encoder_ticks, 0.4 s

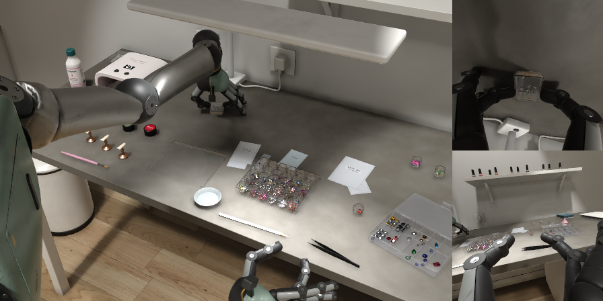R joints 23 23 -83 99 47 -1 119, 528 98 96, 81 56 18, 58 -81 -6, 42, tips 0 -30 145, 23 102 129, 0 29 146, -23 99 132. L joints 52 36 30 31 33 -76 -97, 546 774 17, 11 20 -97, -95 32 -5, 34, tips 0 27 129, 23 -78 145, 0 -25 131, -23 -78 145. Torso joints 654. Camera 283 -529 860, 17 78 -60, 97 -24 -4
2313,2307,1104,3171,2587,2032,3400,42,0,-30,145,23,102,129,0,29,146,-23,99,132,2640,2458,2386,2403,2423,1182,942,34,0,27,129,23,-78,145,0,-25,131,-23,-78,145,654

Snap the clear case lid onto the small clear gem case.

2312,2307,1104,3170,2587,2033,3401,42,0,-31,145,23,102,130,0,30,146,-23,103,128,2642,2459,2388,2393,2416,1191,948,19,0,20,126,23,-78,145,0,-16,127,-23,-79,145,654
